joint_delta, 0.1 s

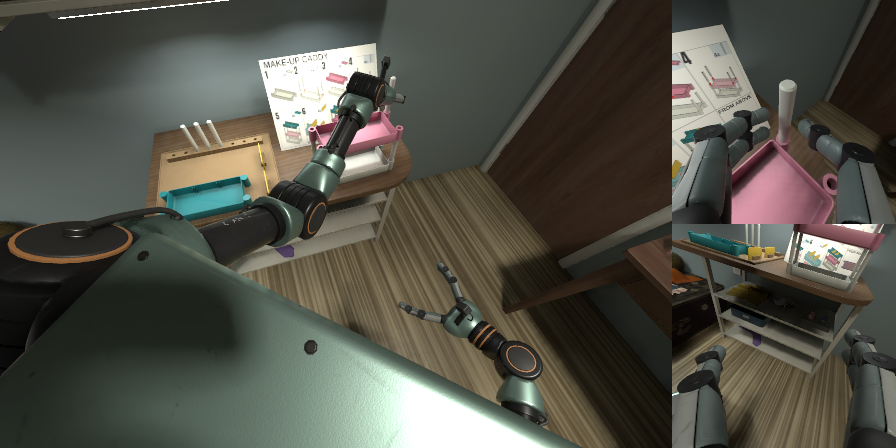R joints -24 12 108 81 -57 -9, 387 -100 36, 46 82 -35, 89 -40 23, 126, tips 0 -75 146, 12 74 147, -12 74 147. L joints 47 -4 62 -4 -49 90, 837 195 244, 87 -2 -49, -3 -100 0, 31, tips 0 25 146, 12 -24 147, -12 -23 146. Torso joints 711. Base. Camera 115 29 677, 47 22 -86, 43 -90 0

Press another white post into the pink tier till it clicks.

R500500500500500500500 L453511603492443513497t500498500i500503499m500501500 B500500500
